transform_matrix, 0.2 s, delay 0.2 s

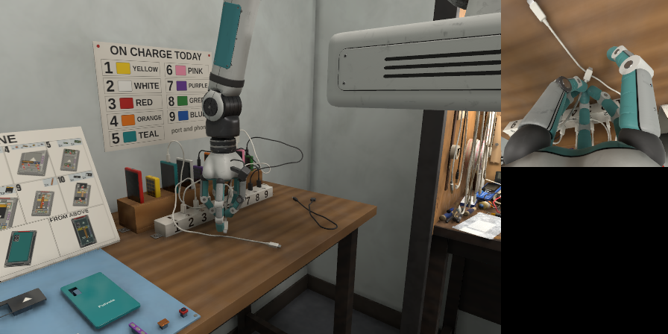R 520 39 65, 0 0 -100, 95 31 0, 5, tips 0 -6 142, 63 -20 151, 8 10 143, -8 11 147, -12 -5 148. Base. Camera -31 560 354, 65 -72 -23, -74 -67 -1
matrix: -0.311 0.950 -0.001 0.520 0.950 0.311 -0.003 0.039 -0.002 -0.002 -1.000 0.065; gripper: 0.005; thumb: 0.000 -0.006 0.142; index: 0.063 -0.020 0.151; middle: 0.008 0.010 0.143; ring: -0.008 0.011 0.147; little: -0.012 -0.005 0.148
base: 0.000 0.000 0.000

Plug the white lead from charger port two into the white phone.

matrix: -0.311 0.950 -0.002 0.520 0.950 0.311 -0.003 0.039 -0.002 -0.002 -1.000 0.065; gripper: 0.004; thumb: 0.000 -0.010 0.144; index: 0.046 -0.015 0.153; middle: 0.006 0.009 0.145; ring: -0.008 0.010 0.146; little: -0.009 -0.003 0.147
